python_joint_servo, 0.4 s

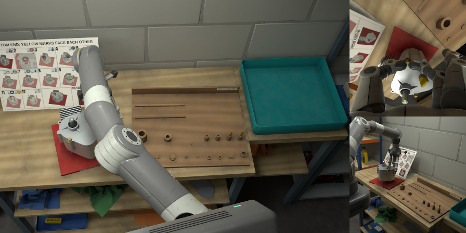R joints -45 65 -49 57 20 88 129, 720 288 170, 0 0 -100, -88 -48 0, 4, tips 0 -15 158, 30 95 176, 0 12 160, -30 95 176. Torso joints 866. Base. Camera -160 240 1441, 52 -15 -84, -21 -98 4
arm.servo_j([-0.786, 1.142, -0.859, 1.002, 0.350, 1.539, 2.252])
arm.gripper.move(0.004)
arm.move_thumb(0.000, -0.015, 0.158)
arm.move_index(0.030, 0.095, 0.176)
arm.move_middle(0.000, 0.012, 0.160)
arm.move_ring(-0.030, 0.095, 0.176)
torso.move(0.866)
base.move(0.000, 0.000, 0.000)

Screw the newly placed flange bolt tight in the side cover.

arm.servo_j([-0.726, 1.088, -0.688, 1.002, 0.209, 1.474, 1.613])
arm.gripper.move(0.013)
arm.move_thumb(0.000, -0.019, 0.159)
arm.move_middle(0.000, 0.017, 0.161)
arm.move_ring(-0.030, 0.097, 0.175)
